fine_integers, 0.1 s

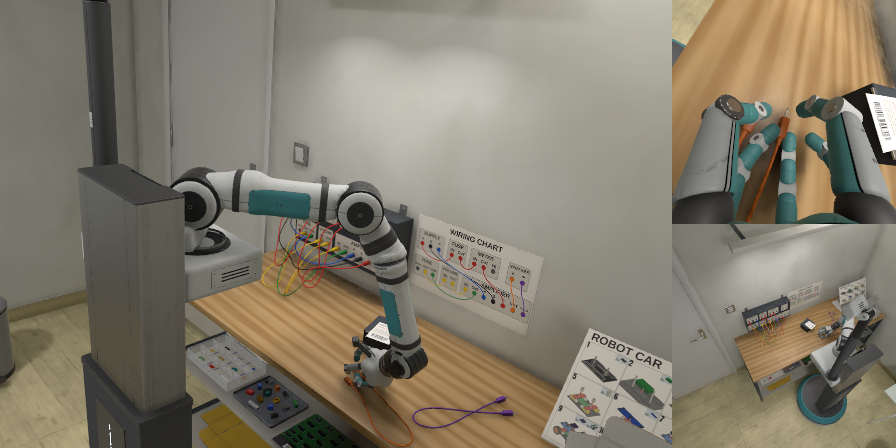R 469 -187 786, 21 74 -64, 86 -45 -24, 41, tips 0 -36 147, 35 -11 147, 22 29 147, 0 12 148, -8 -10 146. Base. Camera -550 -998 1688, 68 65 -34, 71 -70 9
46853,-18672,78615,-21193,-11279,-7759,4061,0,-3648,14654,3489,-1138,14699,2157,2941,14665,-29,1196,14821,-806,-980,14584,0,0,0

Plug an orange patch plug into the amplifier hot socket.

46876,-18672,78601,-21193,-11279,-7758,2477,0,-3629,14651,3504,-1131,14694,2174,2945,14660,-135,-112,14320,-815,-135,14489,8,-2,0
